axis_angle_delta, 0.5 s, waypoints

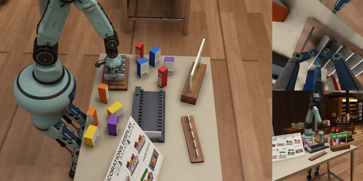R 294 61 56, 0 0 -100, -4 100 0, 8, tips 0 -11 147, 10 6 147, -11 7 147. Base. Camera 537 -1206 1389, -7 65 -75, 100 7 -2

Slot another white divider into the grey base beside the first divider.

gripper: 0.2; thumb: 0.0 0.1 -0.1; index: -0.2 -0.2 -0.1; middle: 0.7 -0.4 0.0
